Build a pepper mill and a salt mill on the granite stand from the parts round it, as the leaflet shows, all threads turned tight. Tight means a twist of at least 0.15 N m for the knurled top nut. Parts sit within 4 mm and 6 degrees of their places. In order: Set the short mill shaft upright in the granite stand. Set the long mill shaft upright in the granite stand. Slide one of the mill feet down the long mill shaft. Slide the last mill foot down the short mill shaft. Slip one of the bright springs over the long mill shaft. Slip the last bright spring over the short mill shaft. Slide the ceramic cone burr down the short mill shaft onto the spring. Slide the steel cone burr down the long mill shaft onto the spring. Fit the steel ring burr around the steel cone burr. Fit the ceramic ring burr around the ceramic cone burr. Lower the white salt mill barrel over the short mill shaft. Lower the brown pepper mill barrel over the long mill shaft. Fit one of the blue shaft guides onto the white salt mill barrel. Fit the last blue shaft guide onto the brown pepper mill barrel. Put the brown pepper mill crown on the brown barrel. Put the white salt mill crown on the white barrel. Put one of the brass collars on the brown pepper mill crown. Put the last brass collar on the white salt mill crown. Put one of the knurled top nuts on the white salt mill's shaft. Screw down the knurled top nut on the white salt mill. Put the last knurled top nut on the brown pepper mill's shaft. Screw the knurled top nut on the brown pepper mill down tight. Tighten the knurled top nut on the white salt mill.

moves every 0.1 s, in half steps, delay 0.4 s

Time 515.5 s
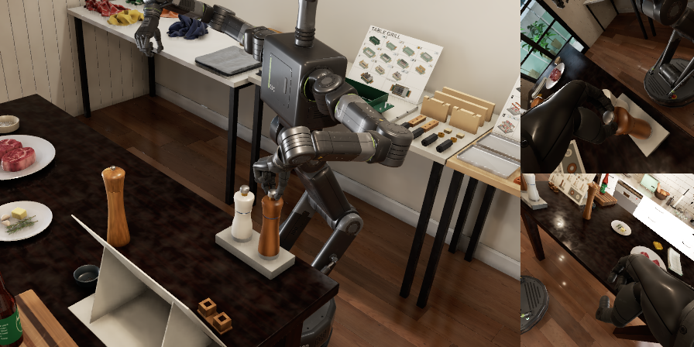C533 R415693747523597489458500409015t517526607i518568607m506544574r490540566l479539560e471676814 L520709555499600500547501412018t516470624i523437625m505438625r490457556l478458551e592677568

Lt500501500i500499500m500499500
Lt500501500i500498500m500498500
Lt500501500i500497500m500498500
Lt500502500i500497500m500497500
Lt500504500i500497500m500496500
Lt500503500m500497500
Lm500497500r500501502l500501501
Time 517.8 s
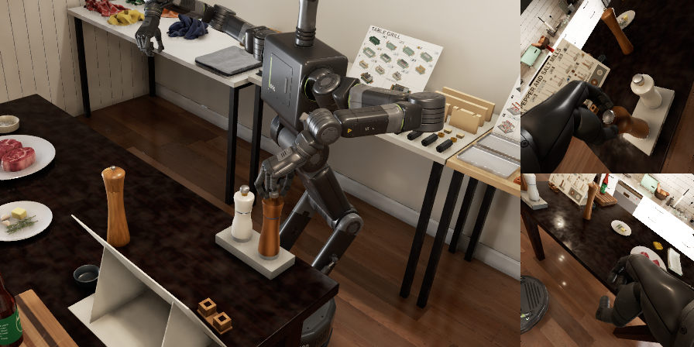C533 R415693747523597489458500409015t517526607i518568607m506544574r490540566l479539560e471676814 L520709555500600500597500526030t515476624i524431625m506430625r490460565l479461560e616660585

L497498497500400500500
L497500497500400500500
L497500497500408500500
L499502498500442500500
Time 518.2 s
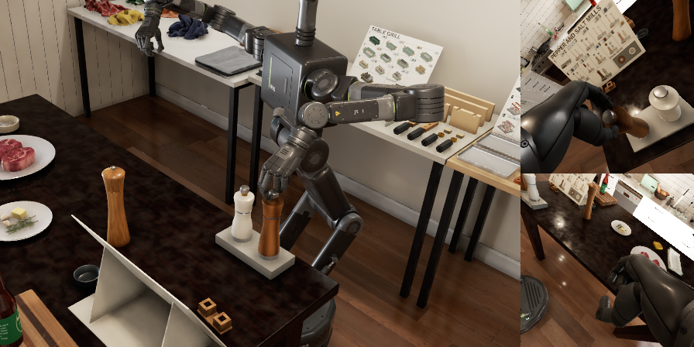C533 R415693747523597489458500409015t517526607i518568607m506544574r490540566l479539560e471676814 L520709556500600500559500581030t515476624i524431625m506430625r490460566l479461560e613655584

hold
L503500501501496497500
Lt500497500i500503500m500504500
Lt500495500i500505500m500505500
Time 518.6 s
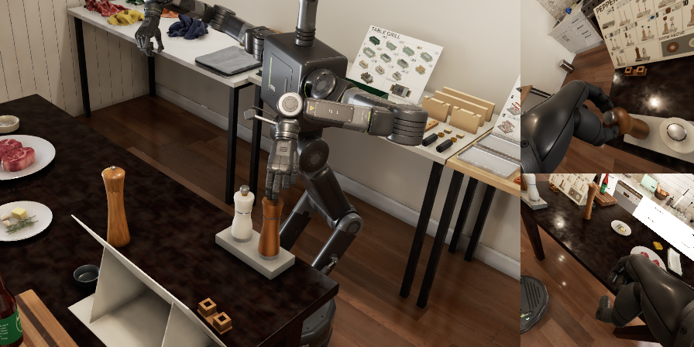C533 R415693747523597489458500409015t517526607i518568607m506544574r490540566l479539560e471676814 L519709555498600499507501600030t515476624i524431625m506430625r490460566l479461560e602665574

Lt500495500m500505500
L499500498t500495500i500505500m500505500
Lt500496500i500505500m500501500
Lt500501500i500505500
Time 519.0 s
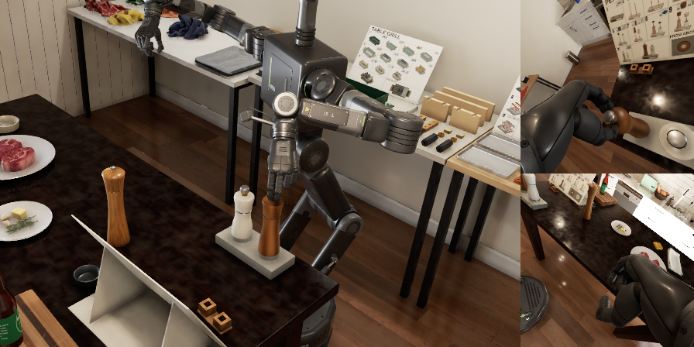C533 R415693747523597489458500409015t517526607i518568607m506544574r490540566l479539560e471676814 L520709555499600500503500600027t515474624i524432625m506433625r490460566l479461560e599669571

Lt500496499i500501500m500503499
Lt501489497i499504499m500507498r500500498l500499498
Lt501485496i499505498m500507497r500500497l501500497
Lt501487496r500500497l501499497
Lt501487496i499506498m499508497r500500497l501499497
Lr500500497
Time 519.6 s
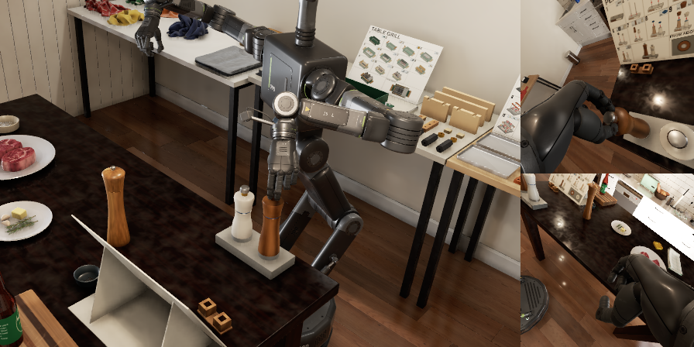C533 R415693747523597489458500409015t517526607i518568607m506544574r490540566l479539560e471676814 L520709555499600500503500600019t515471625i524438626m507436626r490460566l479461559e599669571

L498498501500510500500r500500497l500500498e508492506
L497500499500546500500e549460532
L500500500500582500500t501486496r500500497l500500498
L503500501500600500500t500485496i499507498l500499498
L503500501500600500500t500483495i499508497m500509497r500499497l500499498
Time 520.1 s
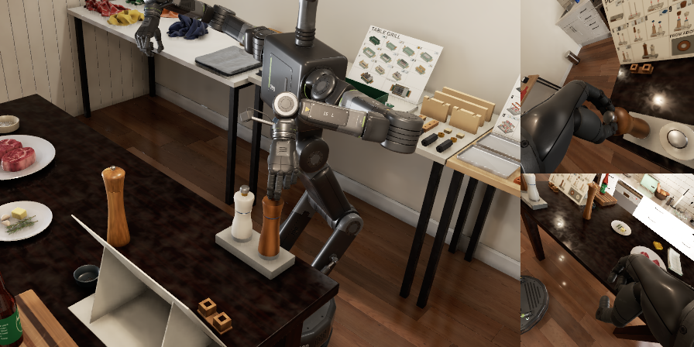C533 R415693747523597489458500409015t517526607i518568607m506544574r490540566l479539560e471676814 L520709555499600500503500600017t515470624i524438625m506437625r490460562l479460555e599669571

L499498498499572503500
Lt500483495l500499499
L497498497501508502500r499499499
hold
